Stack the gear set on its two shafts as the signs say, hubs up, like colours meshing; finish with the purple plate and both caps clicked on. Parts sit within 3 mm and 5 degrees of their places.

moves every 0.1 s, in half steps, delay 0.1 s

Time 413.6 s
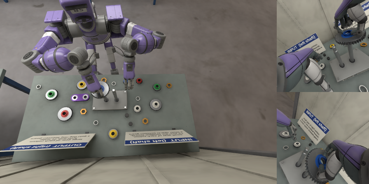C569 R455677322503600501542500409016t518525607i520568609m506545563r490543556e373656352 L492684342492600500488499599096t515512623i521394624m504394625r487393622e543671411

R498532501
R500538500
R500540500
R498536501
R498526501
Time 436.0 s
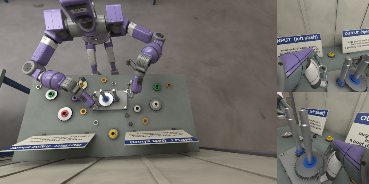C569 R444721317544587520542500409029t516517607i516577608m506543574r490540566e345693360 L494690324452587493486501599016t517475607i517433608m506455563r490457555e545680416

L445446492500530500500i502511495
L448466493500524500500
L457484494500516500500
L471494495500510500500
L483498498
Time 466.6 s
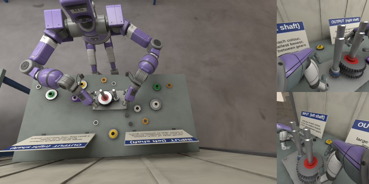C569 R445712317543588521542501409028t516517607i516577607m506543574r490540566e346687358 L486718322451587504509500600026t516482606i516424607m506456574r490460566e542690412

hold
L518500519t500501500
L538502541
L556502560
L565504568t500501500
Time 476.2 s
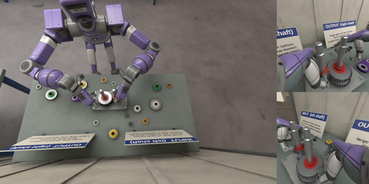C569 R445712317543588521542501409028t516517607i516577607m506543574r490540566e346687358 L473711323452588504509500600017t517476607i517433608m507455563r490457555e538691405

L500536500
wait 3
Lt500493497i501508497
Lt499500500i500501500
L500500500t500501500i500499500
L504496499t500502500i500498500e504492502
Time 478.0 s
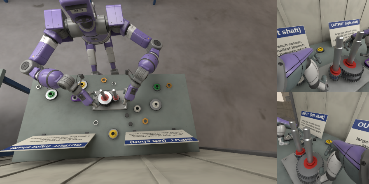C569 R445712317543588521542501409028t516517607i516577607m506543574r490540566e345687358 L486711321452588504509500600028t516483606i516423607m507457574r490459565e541690410

R490500554 L501476440500498500500t500499500i500501500m500500501
R486500578 L500464413
R481500592 L494456403
R482500599 L473450409500498500500
R481500597 L449448423499496498500
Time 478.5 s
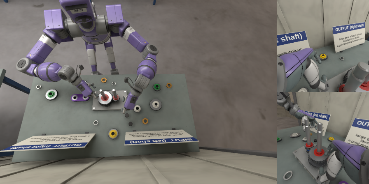C569 R442712334543588520542500409028t516517607i516577607m506543574r490540566e339688362 L486703304451587505509500600026t516482607i516424607m507457575r490459565e532687396

R484500589e471494518 L422448444499496498500e439454439
R487500570 L407452467
R492500542 L408458481
R498500517 L422468488500498500500
L455480492
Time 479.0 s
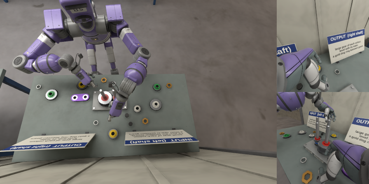C569 R438712352543588520542500409028t516517607i516577607m506543574r490540566e333687366 L464691292452588504506499600026t516482606i516424607m507457575r490459565e515677380

L482492497
hold
hold
hold
B499501494
B498503485
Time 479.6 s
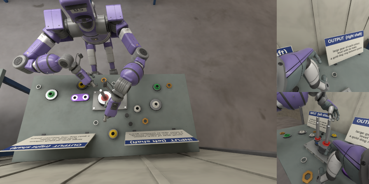C569 R438712352543588521542501409028t516517607i516577607m506543574r490540566e333687366 L462690292452587503506499600026t516482607i516424607m507457575r490459565e513676379

B496505473
B495507461
B493509450
B492511442
R500500500 B491512434
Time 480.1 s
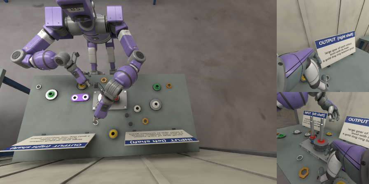C569 R429712353545588516532501405028t516517607i516577607m506543574r490540566e326687378 L446690291452587509517499599026t516482607i516424607m507457575r490459565e507676372

B491514427
B490514422
B489515419
B489516415
B489516417
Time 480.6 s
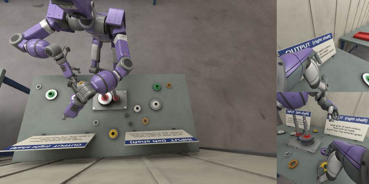C569 R405712362548588502504500400028t516517607i516577607m506543574r490540566e313687419 L403690298457587522544499590026t516482607i516424607m507457575r490459565e483676357

B490515416
B490515419
B490514426
B491512433
B492511440
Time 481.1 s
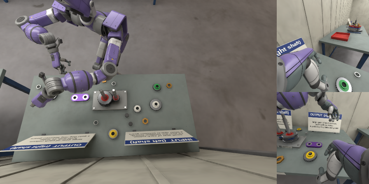C569 R385712376547588489475500403028t516517607i516577607m506543574r490540566e313687457 L366690315465588533568499574026t516482607i516424607m507457575r490459565e459676350

B493509448
B494508457
B496506468
L500500500 B498504480
hold
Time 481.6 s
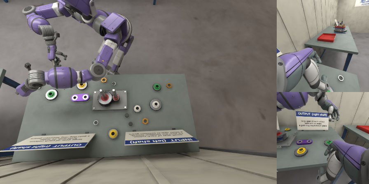C569 R376712387544588481460500408028t516517607i516577607m506543574r490540566e317687475 L347690330470588538578499562026t516482607i516424607m507457575r490459565e446676349

hold
hold
hold
hold
L489528509
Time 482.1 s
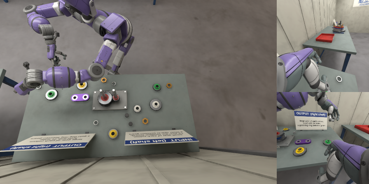C569 R376712387544588481460501408028t516517607i516577607m506543574r490540566e317687475 L347690330471587538579499562026t516482606i516424607m507457575r490459565e446676349

L475556520
L465582530500498500500
L459590532
L459598535500498500500
L459594532500498500500
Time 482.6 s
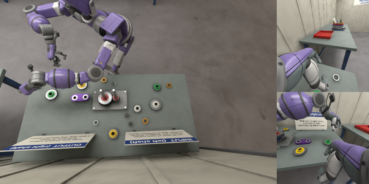C569 R376712387544588481460501408028t516517607i516577607m506543574r490540566e317687475 L338709337470588538578499562026t516482607i516424607m507457575r490459565e442686351

L465586530e481536515
L470570524500498503500
L481540515
L492518506500498500500
hold
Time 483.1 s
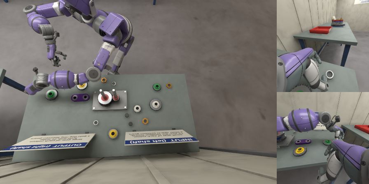C569 R376712387544588481460501408028t516517607i516577607m506543574r490540566e317687475 L332724342469587538577500563026t516482607i516424607m507457575r490459566e439693354

hold
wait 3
L492518512
L484538525
L481550531
L485546522498500501500
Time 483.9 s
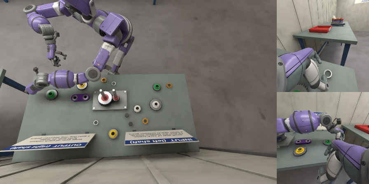C569 R376712387544588481460501408028t516517607i516577607m506543574r490540566e317687475 L330729345469587538577500564026t516482606i516424607m507457575r490459566e437696356

L490540513
L497532505
L500518500
hold
hold
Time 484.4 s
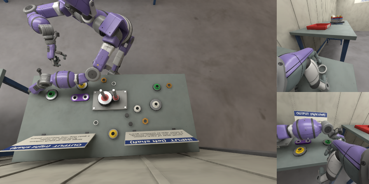C569 R376712387544588481460501408028t516517607i516577607m506543574r490540566e317687475 L328736348469587537577501564026t516482606i516424607m507457575r490459565e436699357

Lt501495500i501505500
Lt501489500i501511500
Lt501489500i501512500
Li500505500
Lt498504500i500501499m500500499
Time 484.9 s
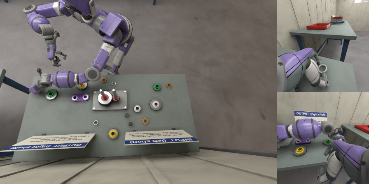C569 R376712387544588481460501408028t516517607i516577607m506543574r490540566e317687475 L328736348469587537577501564015t518475607i517432608m507457575r490459566e436699357

Lt499500498i501505497m500500497r500500498
Lt499495497i501509495r500500497
Lm500500497
Lt500490498i502510497m500500497r500500497
Lm500500497r500500497
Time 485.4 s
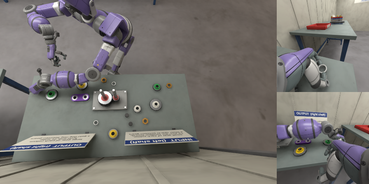C569 R376712387544588481460501408028t516517607i516577607m506543574r490540566e317687475 L328736348469587537577500564016t518476606i517433607m507457571r490459563e436699357

Lt500491497i502511496m500500497
Lm500500497r500500497
hold
L500494500m500500497r500499497
L500480500
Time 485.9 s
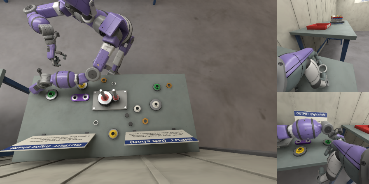C569 R376712387544588481460501408028t516517607i516577607m506543574r490540566e317687475 L328736348469588537577500564015t518475607i518433608m507457566r490459558e436699357

L506462498t500493497i501510496m500499497
L517448496t500497498i501507497r500499499e516472482
L535440493i501506498
L554436490500498500500m500499499
L573440485502496499500
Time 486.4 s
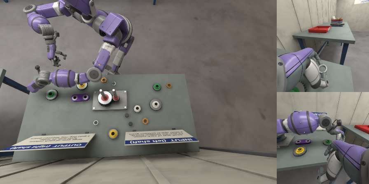C569 R376712387544588481460501408028t516517607i516577607m506543574r490540566e317687475 L333725347469588537577501564016t518475607i517433608m507455563r490457556e440695354

L589442483502496499500t499496498i501508497
L597446481502496499500t500495498
L602448480500496500500t500494497i502510496e593480479
L606448479500494500500t500493497e597474484
L605448480t500492497i502511495e595474491
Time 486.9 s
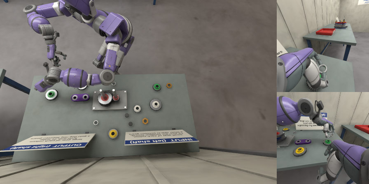C569 R376712387544588481460501408028t516517607i516577607m506543574r490540566e317687475 L359709342467588535573501568016t517475607i517433608m507455562r490457556e466689347

L605446480502496499500e593474498
L605448480502496499500e591474504
L602448480502494499500
L602448480
L603448479502496499500
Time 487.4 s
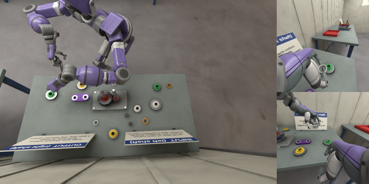C569 R376712387544588481460500408028t516517607i516577607m506543574r490540566e317687476 L383697337465588533570501571016t517475607i517433608m507455562r490457556e485684347

L603450479502496499500
L606448479500494500500
L605448480500494500500
L605448480
L603450479502496499500
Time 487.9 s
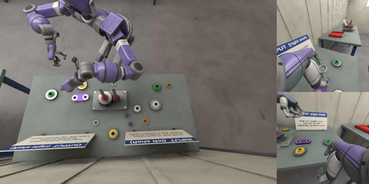C569 R376712387544588481460501408028t516517607i516577607m506543574r490540566e317687476 L410684332464588532567501574016t517475607i517433608m507455562r490457556e506678354

L606452479502494499500
L606460479500492500500
L611468478500494500500t501493497i502510496
L612480480502494499500t500496498i501507497r499499500
L613490479t500498499i501506498
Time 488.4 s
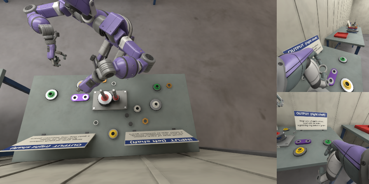C569 R376712387544588481460501408028t516517607i516577607m506543574r490540566e317687476 L437674327462587530563501578016t518475607i517433608m507455562r490457556e523672366

L612502477500496500500e552482558
L609514477500496500500t500497498e545486559
L609520479500496500500t500496498i501507497e538490554
L600522481499496498500t500495497i501508496
L580520485499496498500t500494497i501509496
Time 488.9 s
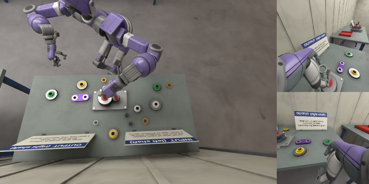C569 R376712387544588481460500408028t516517607i516577607m506543574r490540566e317687475 L468677321460587528560501580016t518475607i517433608m507455562r489456556e537667384

L557516488t501493497i502510496
L535510493502498499500t500494497
L517506496t500497498i501506497
L507504499i501506498
L504502499
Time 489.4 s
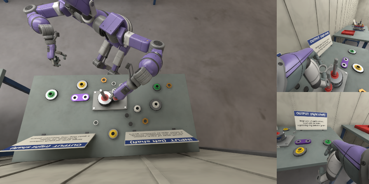C569 R376712387544588481460501408028t516517607i516577607m506543574r490540566e317687475 L477679319460587528558500581016t518475607i517433608m507455562r489456556e539667387

hold
hold
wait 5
L493502508
L487504516
L482506519
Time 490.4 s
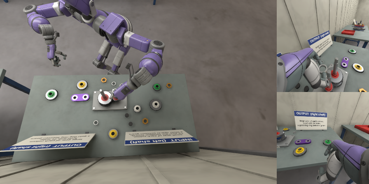C569 R376712387544588481460501408028t516517607i516577607m506543574r490540566e317687475 L476680320461588528558500581016t518475607i517433608m507455562r489456556e539666388

L482506519
L489512512
L497520505
L500526500
L500526500
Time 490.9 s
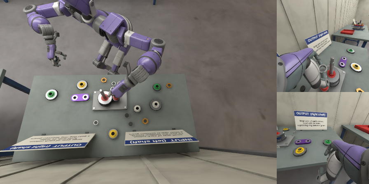C569 R376712387544588481460501408028t516517607i516577607m506543574r490540566e317687475 L474683323461588528558500581016t518475607i517433608m507455562r489456556e540666391

L500526500
L502526499
L502526499
L500526500
L498534501
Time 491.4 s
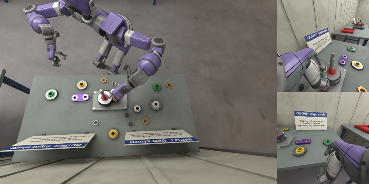C569 R376712387544588481460501408028t516517607i516577607m506543574r490540566e317687475 L474689323461588528558500581016t518475607i517433608m507455562r489456556e541666392

L500542500
L500554500
L500560500
L500566500
L502566499
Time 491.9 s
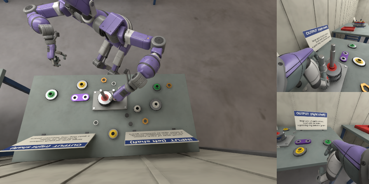C569 R376712387544588481460501408028t516517607i516577607m506543574r490540566e317687475 L474703323461587528558500581016t518475607i518433608m507455562r489456556e542666394

L500562500
L500554500
L500534500
L500514500
hold
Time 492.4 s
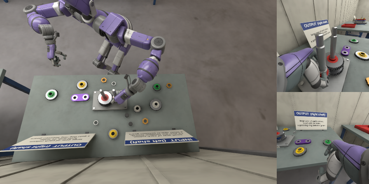C569 R376712387544588481460501408028t516517607i516577607m506543574r490540566e317687475 L474715323460587528558500581016t518475607i518433608m507455562r489456556e542667394

Li501507497
Lt500497499i501506498
L500500500t500499500i500502500e501508502
Lt500501500i500499500
L500498500t500502500
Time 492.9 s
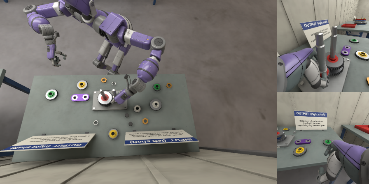C569 R376712387544588481460501408028t516517607i516577607m506543574r490540566e317687475 L474715323461588528558500581017t519476607i518432608m507455562r489456556e542668394

L503496498i500498500
L517482486t500503500i500497500
L534468475t499505500i499494500m500501502r500501501
L548470464t498505500i499494500m500501505r500501505
L552482463m500501506
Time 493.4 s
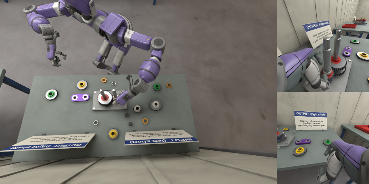C569 R376712387544588481460501408028t516517607i516577607m506543574r490540566e317687475 L478711320461588528558500581024t518481607i517427608m507455564r489457557e542668393

L534492475m500500506r501501505
Lm500500506r501501505
L502500499i500500499m500500505r500501504
Lr500501503
L501498494t500499500
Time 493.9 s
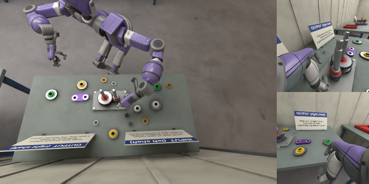C569 R376712387544588481460501408028t516517607i516577607m506543574r490540566e317687475 L484709316461587528558500581027t517483607i517424607m507456574r490459565e541669391

L496486470
L490472439
L478456418
L465446421
L439442456
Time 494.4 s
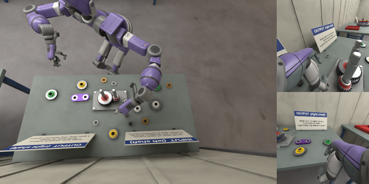C569 R376712387544588481460501408028t516517607i516577607m506543574r490540566e317687475 L480701301461587529558500581026t517482607i517424607m507456574r490459566e532671377

L418440497
L418448525
L431460532
L459478522
L483492508
